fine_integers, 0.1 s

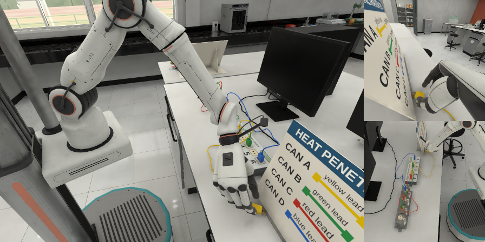R 428 -502 44, 28 -41 -87, -84 -54 -1, 18, tips 22 39 177, 22 95 178, 9 61 105, -14 57 94, -30 56 84. Camera 74 -687 590, 42 71 -56, 85 -53 -4
42822,-50241,4379,24756,-13653,6664,1845,2174,3867,17696,2176,9542,17819,924,6143,10547,-1406,5719,9375,-2988,5556,8447

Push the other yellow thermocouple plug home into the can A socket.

43098,-50364,3168,24692,-13669,6689,1357,2167,4126,17645,2175,9259,17768,834,6125,10509,-1414,5728,9353,-2949,5551,8443
